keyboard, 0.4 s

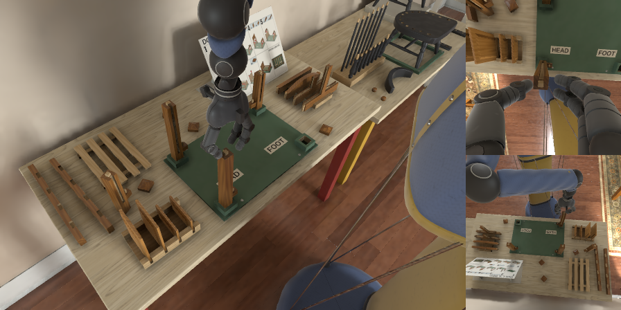R -2 634 558, 0 100 0, 73 0 68, 39, tips 0 -31 176, 15 30 178, -15 31 178. Base. Camera 1694, 2 77 64, 100 -2 0

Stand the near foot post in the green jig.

> a55 r24 s5 q8 z7 thumb 0 -1 1 index 0 1 1
